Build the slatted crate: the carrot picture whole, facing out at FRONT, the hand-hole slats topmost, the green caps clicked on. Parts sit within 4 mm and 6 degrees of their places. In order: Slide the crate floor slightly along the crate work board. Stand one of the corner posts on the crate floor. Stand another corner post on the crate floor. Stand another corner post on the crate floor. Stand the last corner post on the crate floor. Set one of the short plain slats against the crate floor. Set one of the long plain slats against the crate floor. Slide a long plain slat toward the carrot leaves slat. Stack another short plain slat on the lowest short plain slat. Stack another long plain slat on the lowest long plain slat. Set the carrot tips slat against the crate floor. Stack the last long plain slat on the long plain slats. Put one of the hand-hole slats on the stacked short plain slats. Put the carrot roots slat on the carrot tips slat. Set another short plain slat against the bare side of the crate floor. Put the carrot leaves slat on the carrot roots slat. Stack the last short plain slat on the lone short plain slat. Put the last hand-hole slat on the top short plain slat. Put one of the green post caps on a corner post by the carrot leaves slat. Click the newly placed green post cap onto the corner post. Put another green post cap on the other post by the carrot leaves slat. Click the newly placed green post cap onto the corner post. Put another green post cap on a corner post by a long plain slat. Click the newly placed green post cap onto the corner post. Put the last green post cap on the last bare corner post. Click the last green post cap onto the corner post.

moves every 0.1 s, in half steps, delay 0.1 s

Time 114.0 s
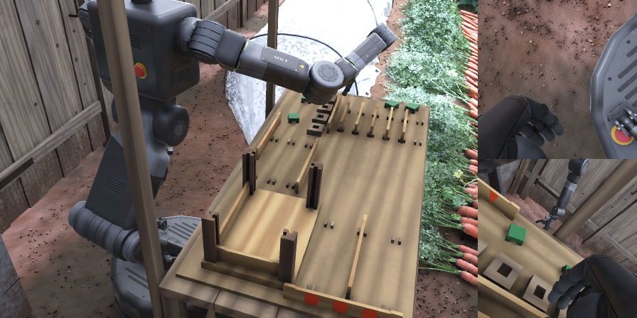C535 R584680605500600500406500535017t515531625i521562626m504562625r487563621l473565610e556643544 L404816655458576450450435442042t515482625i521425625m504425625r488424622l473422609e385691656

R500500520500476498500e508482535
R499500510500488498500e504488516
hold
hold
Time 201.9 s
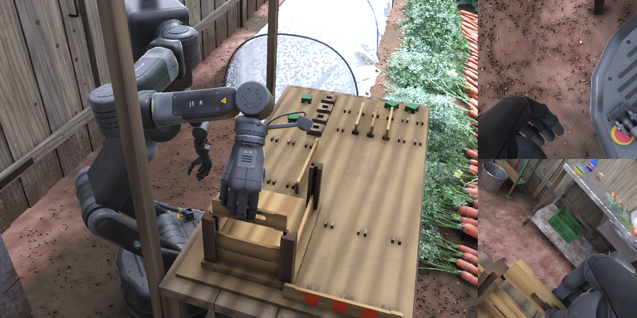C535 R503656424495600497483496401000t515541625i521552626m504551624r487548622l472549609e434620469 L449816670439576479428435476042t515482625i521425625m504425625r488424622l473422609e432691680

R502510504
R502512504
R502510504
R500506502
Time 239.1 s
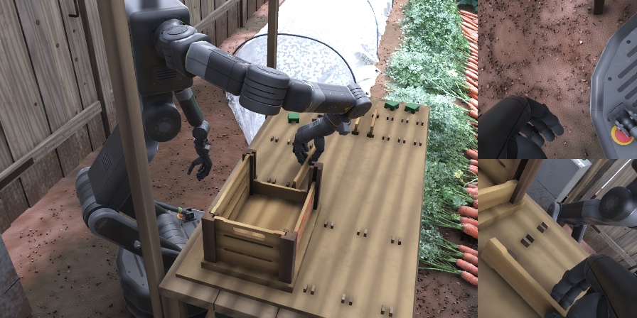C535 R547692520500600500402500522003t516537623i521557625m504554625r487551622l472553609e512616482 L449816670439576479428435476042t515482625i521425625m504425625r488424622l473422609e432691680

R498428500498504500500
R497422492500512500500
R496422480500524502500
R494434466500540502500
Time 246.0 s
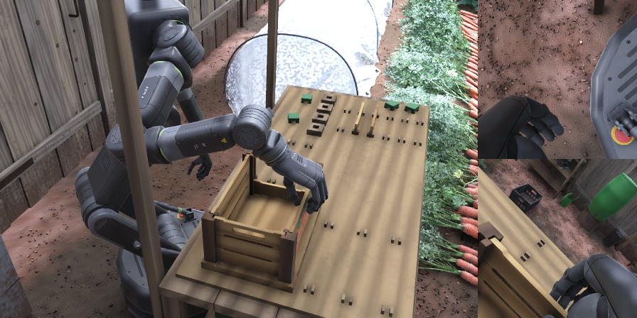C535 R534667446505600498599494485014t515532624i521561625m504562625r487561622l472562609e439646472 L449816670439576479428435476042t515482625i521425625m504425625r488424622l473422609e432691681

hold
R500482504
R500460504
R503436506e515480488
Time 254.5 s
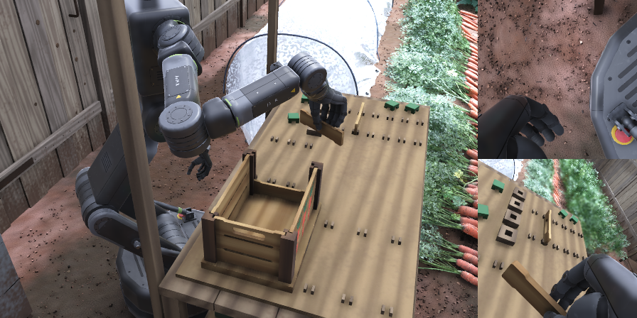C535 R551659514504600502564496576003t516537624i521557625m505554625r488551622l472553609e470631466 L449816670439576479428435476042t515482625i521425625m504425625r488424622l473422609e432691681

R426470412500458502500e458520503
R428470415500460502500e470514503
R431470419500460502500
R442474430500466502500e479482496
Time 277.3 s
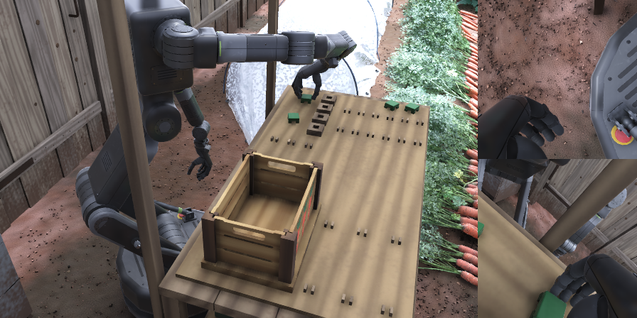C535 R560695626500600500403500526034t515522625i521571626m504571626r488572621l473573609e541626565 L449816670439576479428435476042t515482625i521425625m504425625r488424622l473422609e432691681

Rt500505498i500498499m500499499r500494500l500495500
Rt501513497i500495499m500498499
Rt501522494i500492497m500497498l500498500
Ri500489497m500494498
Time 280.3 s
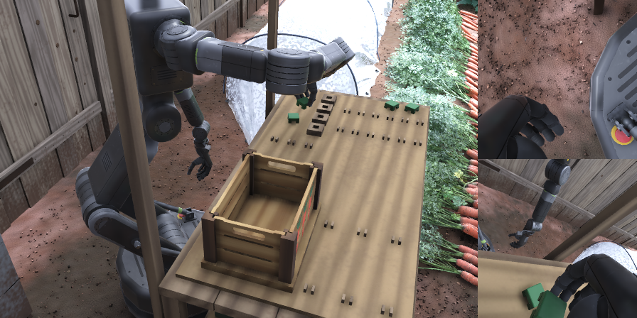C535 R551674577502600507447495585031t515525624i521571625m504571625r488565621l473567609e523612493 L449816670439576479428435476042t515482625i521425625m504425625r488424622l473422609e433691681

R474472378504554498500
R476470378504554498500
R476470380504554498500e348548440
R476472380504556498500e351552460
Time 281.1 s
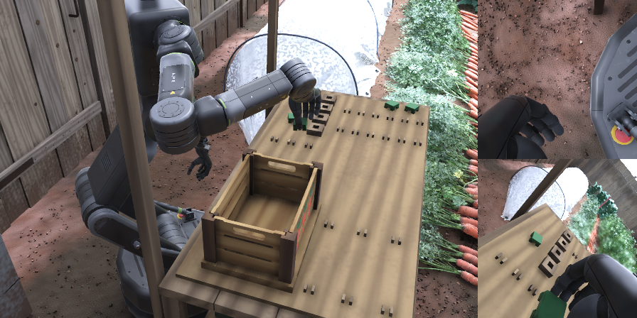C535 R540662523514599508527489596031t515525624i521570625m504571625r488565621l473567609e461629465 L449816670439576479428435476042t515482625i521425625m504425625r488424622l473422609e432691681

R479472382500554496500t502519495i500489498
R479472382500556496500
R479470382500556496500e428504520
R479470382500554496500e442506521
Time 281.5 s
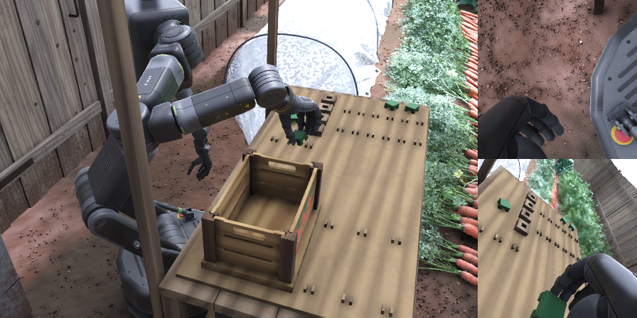C535 R535656496519598501563487576031t515525624i521571625m504571625r488565621l473567609e440633468 L449816670439576479428435476042t515482625i521425625m504425625r488424622l473422609e432691681

R479472384498554496500 Le500500498
R481472383498556496500
R481470383498556496500
R479468382496556496500
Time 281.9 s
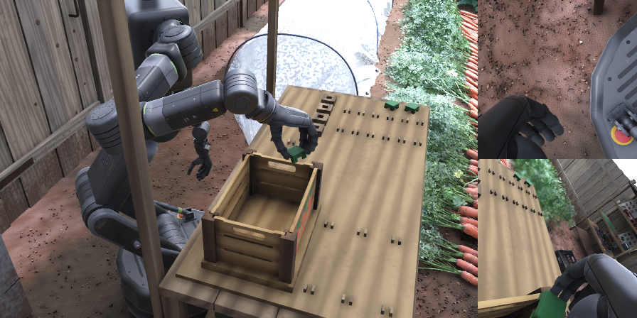C535 R530650469521597493588484544031t515525624i521571625m504571625r488565621l473567609e429633472 L449816670439576479428435476042t515482625i521425625m504425625r488424622l473422609e432691681

R479470384494554497500
R481470383494554497500
R484472389496552496500
R484478395496550496500
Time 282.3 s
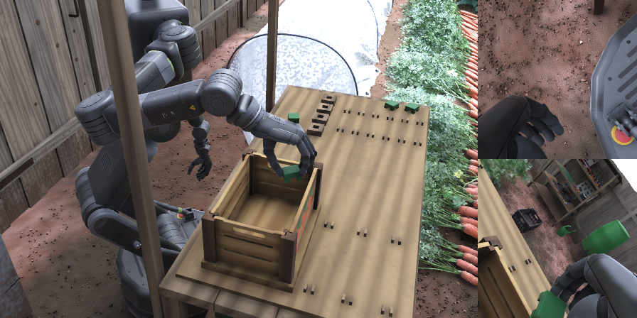C535 R525644443518597482598482505031t515525624i521571625m504571625r488565621l473567609e425627473 L449816670439576479428435476042t515482625i521425625m504425625r488424622l473422609e432691681

R486498413496542498500
R491520435496532498500e504504498
R495548458496522500500e500522502
R500566478496512500500
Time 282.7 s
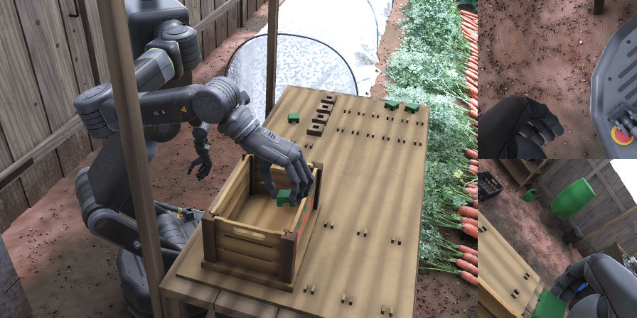C535 R521643422513596475595480474031t515525624i521571625m504571625r488565621l473567609e425624473 L449816670439576479428435476042t515482625i521425625m504425625r488424622l473422609e433691681

R501560492
R502540502
R503518506500500500500
hold
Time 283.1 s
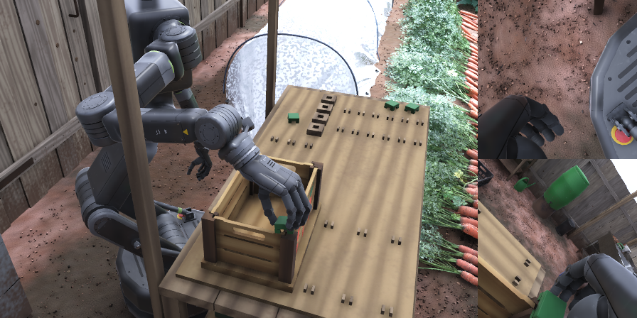C535 R520656419512596473593480469031t515525624i521571625m504571625r488565621l473567609e425629474 L449816670439576479428435476042t515482625i521425625m504425625r488424622l473422609e432691681

R500498504
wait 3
R502498504
R505496506
hold
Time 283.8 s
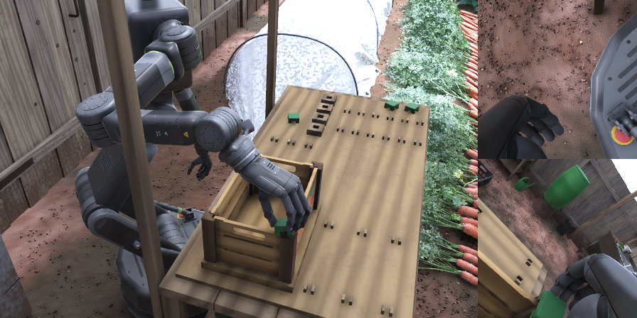C535 R520657419512596473593480469031t515525624i521571625m504571625r488565621l473567609e425629474 L449816670439576479428435476042t515482625i521425625m504425625r488424622l473422609e432691681

hold
R500498504
hold
R502498504500502500500
R505500506498504500500
R507502505498504500500
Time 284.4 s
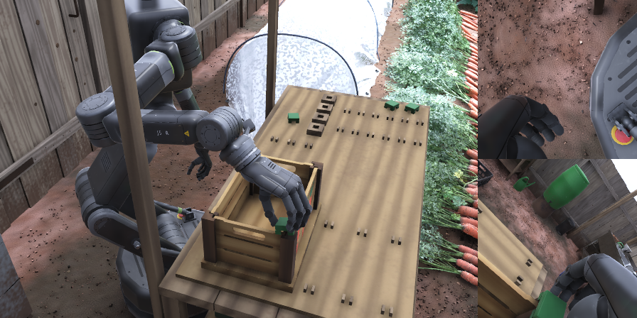C535 R521657419512596473593480468031t515525624i521571625m504571625r488565621l473567609e425629474 L449816670439576479428435476042t515482625i521425625m504425625r488424622l473422609e433691681

R504504504t503519495m500493498
R504504500
R504500496
R505498493
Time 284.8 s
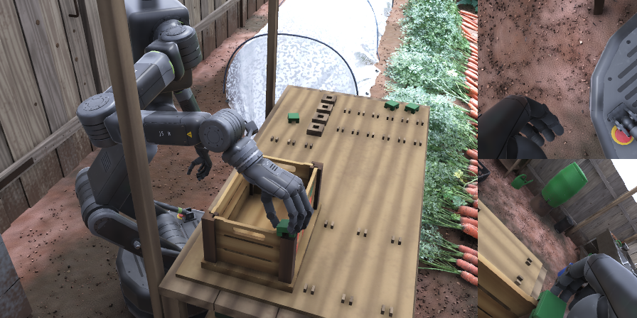C535 R522658419511595472592480467031t516525625i521571625m504571625r488565621l473567609e425629473 L449816670439576479428435476042t515482625i521425625m504425625r488424622l473422609e433691681

R505498493502500500500
R506498495506502503500
R506500495513502507500
R503500494519500510500
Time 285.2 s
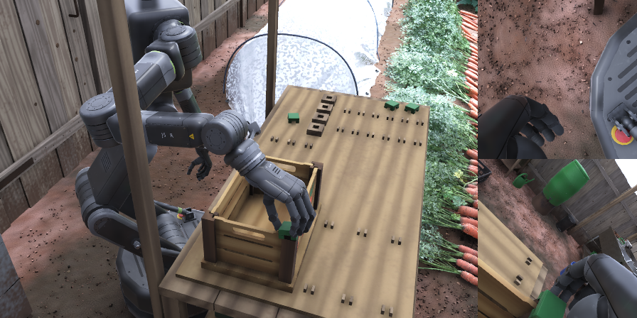C535 R522658417509597476592482466031t516525625i521571625m504571625r488565621l473567609e427629472 L449816670439576479428435476042t515482625i521425625m504425625r488424622l473422609e433691681

R504502496523500511500
R504504498523500511500
R504504500521500510500t500518495i500488497
R502506502517500508500
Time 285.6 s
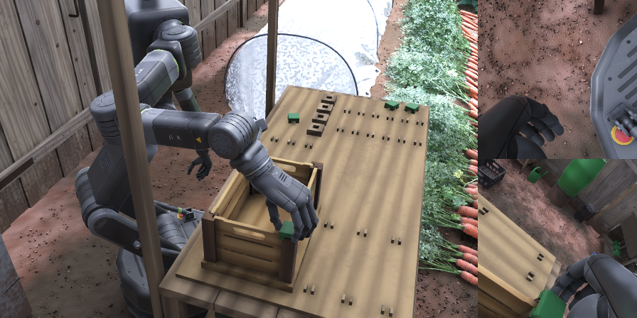C535 R523658417502600493593495464031t516525625i521571625m504571625r488565621l473567609e434625469 L449816670439576479428435476042t515482625i521425625m504425625r488424622l473422609e433691681

R500508502509500505500
R500510502
hold
R500510504
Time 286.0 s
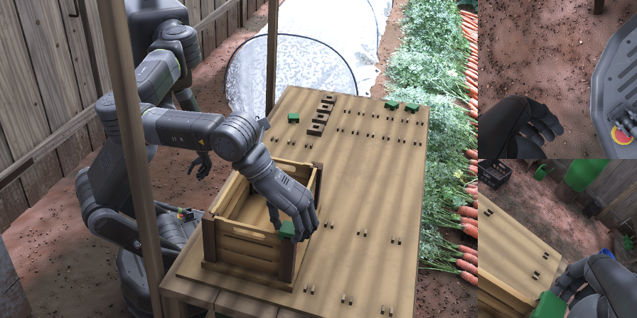C535 R523659417501600498593499464031t516524625i521570625m504570625r488565621l473567609e437624468 L449816670439576479428435476042t515482625i521425625m504425625r488424622l473422609e433691681

hold
hold
R500498502
R498488502
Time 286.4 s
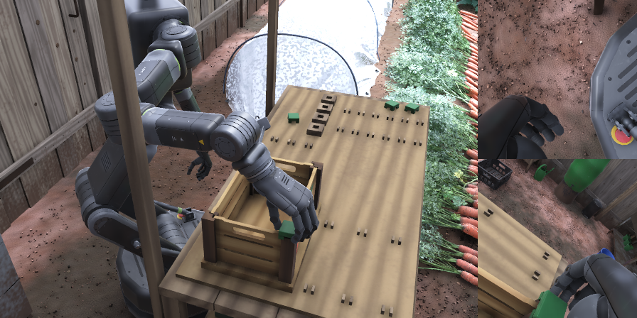C535 R523659417500600498593499464031t516524625i521569625m504570625r488565621l473567609e437624468 L449816670439576479428435476042t515482625i521425625m504425625r488424622l473422609e433691681

R499486506494500501500
R497486510484498498500
R496492515475498495500
R494498517471500493500
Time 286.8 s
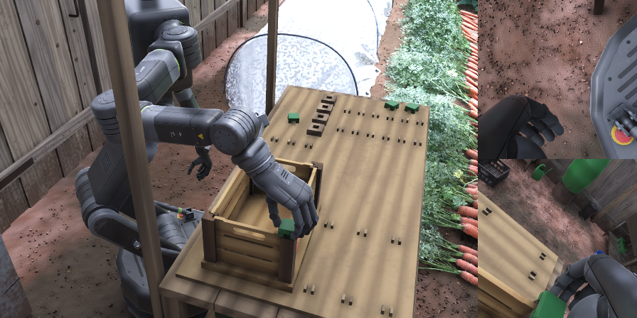C535 R522657417501600491593496465031t515524624i521570625m504570625r488565621l473567609e435623469 L449816670439576479428435476042t515482625i521425625m504425625r488424622l473422609e432691681

R498502516473500493500
R500502514477498494500
hold
hold
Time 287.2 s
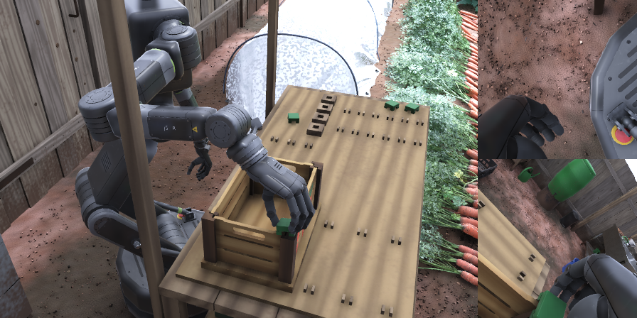C535 R521657419505596473593485467031t515524624i521570625m504570625r488565621l473567609e427625472 L449816670439576479428435476042t515482625i521425625m504425625r488424622l473422609e432691681

Rt502520495i499490498
R500498504
R500496504
R500492504498502496500
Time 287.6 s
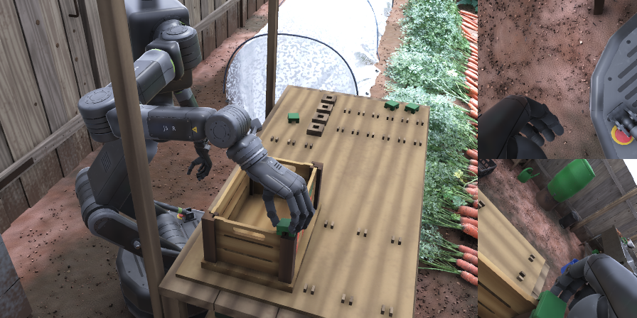C535 R522657419505596473593485467031t516525624i521571625m504571625r488565621l473567609e427625472 L449816670439576479428435476042t515482625i521425625m504425625r488424622l473422609e432691681

R498488504497502492500
R498496504499502494500
R502504502
R504508500
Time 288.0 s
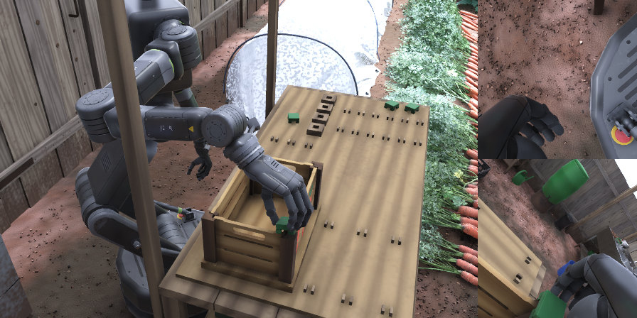C535 R521657420509596472592482466031t516525624i521571625m504571625r488565621l473567609e425626473 L449816670439576479428435476042t515482625i521425625m504425625r488424622l473422609e433691681

R504506500
R504502498
R504500496
R505498493
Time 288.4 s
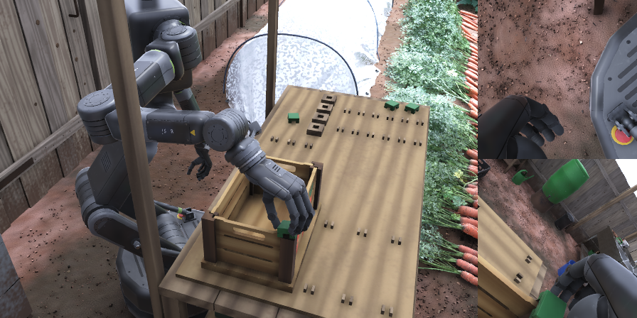C535 R522658419508596472592482466031t516525624i521571625m504571625r488565621l473567609e426627473 L449816670439576479428435476042t515482625i521425625m504425625r488424622l473422609e432691681

R505498493504500502500e513504494
R505498493511500507500e521498492
R506500495517500510500
R504502496521500510500t500519495i500488497
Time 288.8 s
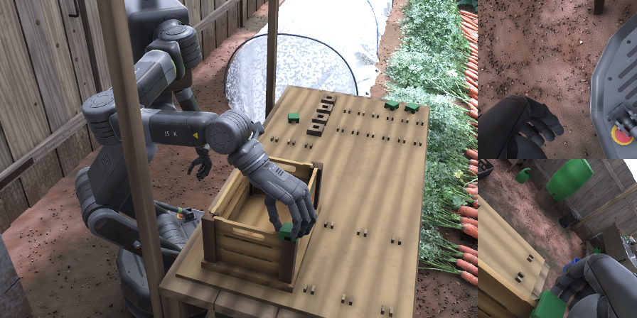C535 R523658417505597478593487465031t516525624i521571625m504571625r488565621l473567609e429627471 L449816670439576479428435476042t515482625i521425625m504425625r488424622l473422609e433691680

R504504498523500509500
R502504500523500511500
R502506502519500510500
R500508502511500507500
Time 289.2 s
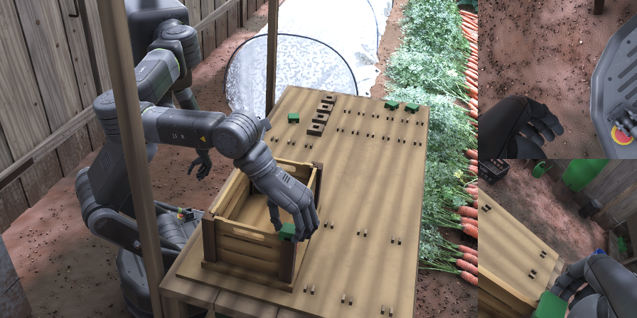C535 R523659417498600494593499464031t515525624i521570625m504570625r488565621l473567609e436623468 L449816670439576479428435476042t515482625i521425625m504425625r488424622l473422609e433691680

R500510502504500504500
hold
hold
hold
R498494502
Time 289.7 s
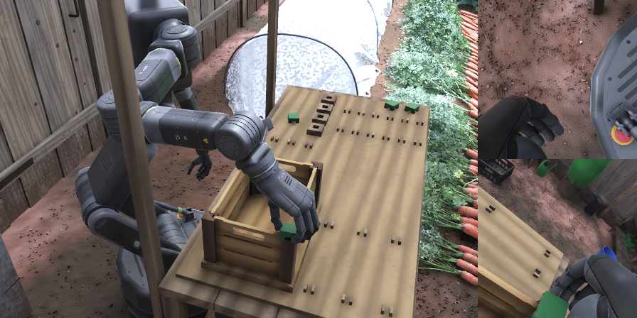C535 R523659417497600498593502464031t515524625i521570625m504570625r488565621l473567609e438623467 L449816670439576479428435476042t515482625i521425625m504425625r488424622l473422609e433691680

R498484502500500500500
R495484507495500492500
R492488515490498483500t503519495i499489498
R490494517488498479500
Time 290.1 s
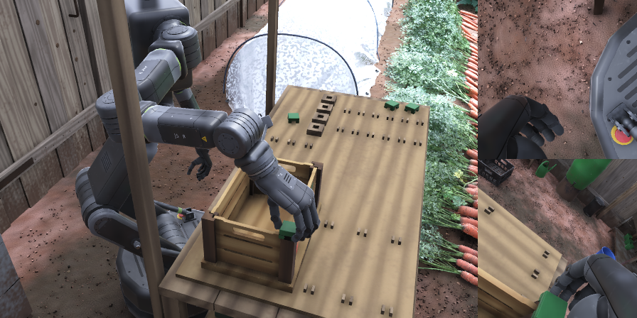C535 R523657417499600496593500464031t514525625i521570625m504571625r488565621l473567609e437623468 L449816670439576479428435476042t515482625i521425625m504425625r488424622l473422609e433691680

R492498515488498481500
R495500511493498489500
hold
hold
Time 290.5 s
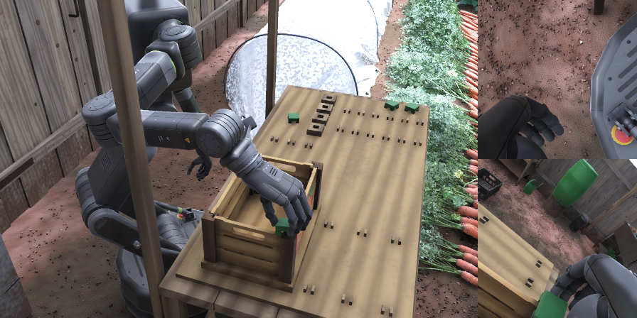C535 R521657419512599489593485466031t516525625i521570626m504571625r488565621l473567609e428628472 L449816670439576479428435476042t515482625i521425625m504425625r488424622l473422609e433691680

hold
R502492504496500502500
R503488506492502503500
R504494504492502503500
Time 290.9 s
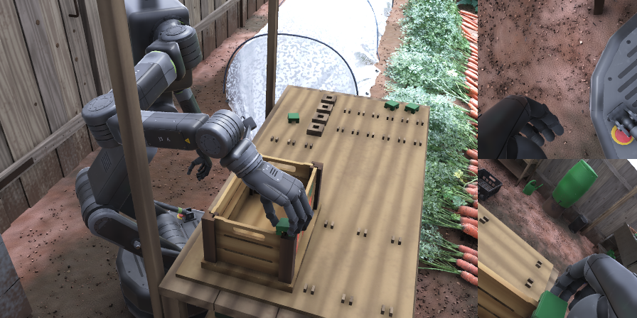C535 R521657419511599488593485466031t516525625i521570626m504571625r488565621l473567609e428628472 L449816670439576479428435476042t515482625i521425625m504425625r488424622l473422609e433691680

R502504502
R502508500
R502506500
R504502498
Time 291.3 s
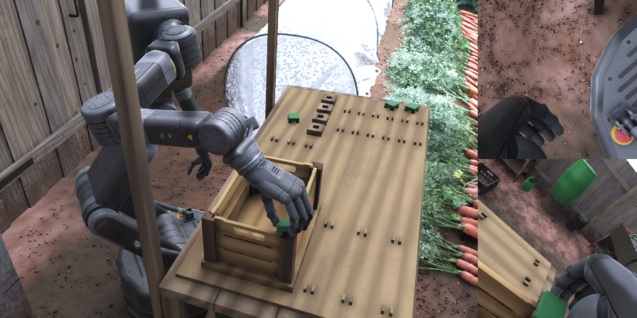C535 R522657419510598484593485466031t516525625i521570626m504571625r488565621l473567609e428627472 L449816670439576479428435476042t515482625i521425625m504425625r488424622l473422609e433691680

R506500495
R505498493502500502500
R505498493504500504500
R506498495511500505500
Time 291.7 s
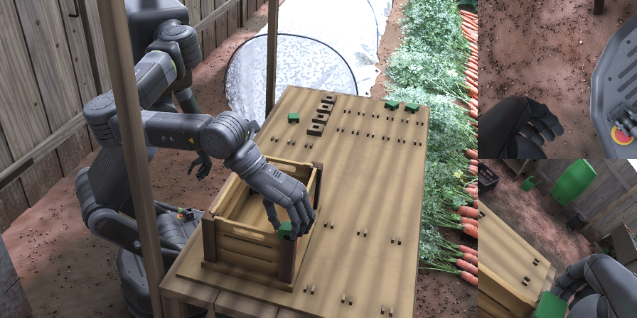C535 R522658417510598485593486466031t516525625i521570626m504571625r488565621l473567609e430627471 L449816670439576479428435476042t515482625i521425625m504425625r488424622l473422609e433691680

R506500495517500508500
R504502496521500510500
R504502498523500511500
R504502500523500511500
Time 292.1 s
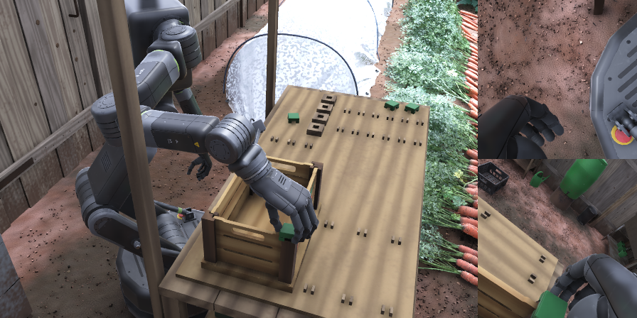C535 R523659416504600497593495465031t516525625i521570626m504571625r488565621l473567609e436625469 L449816670439576479428435476042t515482625i521425625m504425625r488424622l473422609e433691680

R502504502519500510500
R500504502511500505500
R500502504
Rt501519495
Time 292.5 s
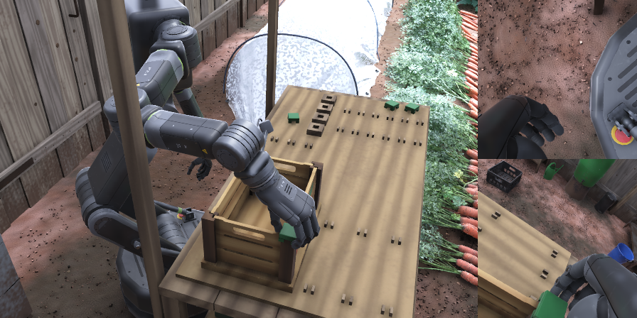C535 R523660416498599511593506465031t516525625i521570625m504571625r488565621l473567609e442623466 L449816670439576479428435476042t515482625i521425625m504425625r488424622l473422609e433691680

hold
hold
Rt500514496i500491498m500495498
Rt500505499i500497499m500498499
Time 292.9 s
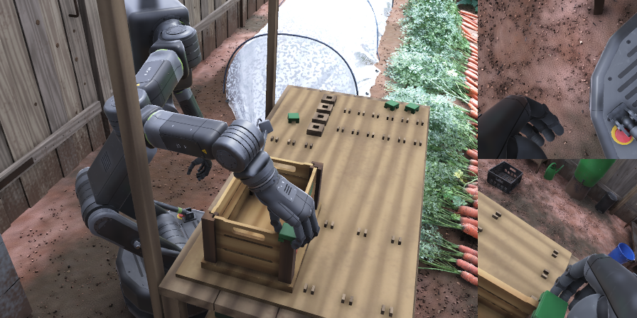C535 R523660416498599511593506465031t515525625i521570625m504571625r488565621l473567609e442623466 L449816670439576479428435476042t515482625i521425625m504425625r488424622l473422609e433691680

R500502502t500499500i500501500m500501500r500501500l500501500
Ri500502500m500502500r500502500l500502500
Rt501499500i500502500m500502500r500503500l500503500
Rt500498500i500503500m500503500r500503500l500503500
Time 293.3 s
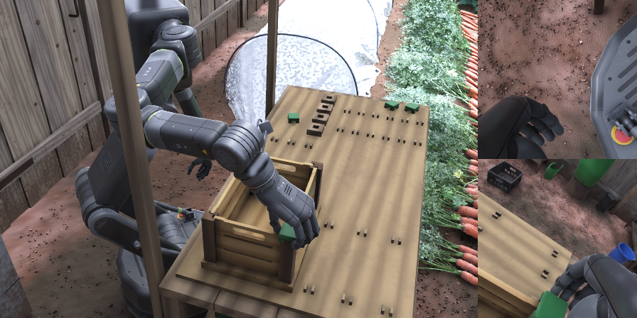C535 R523660416498599511593506465034t515522625i521572625m504572625r488566621l473568609e442623466 L449816670439576479428435476042t515482625i521425625m504425625r488424622l473422609e433691680

Rt500494500i500505500m500505500r500507500l500507500
Ri500504500m500504500r500509500l500509500
Rt500497500i500502500m500501500l500507500
hold
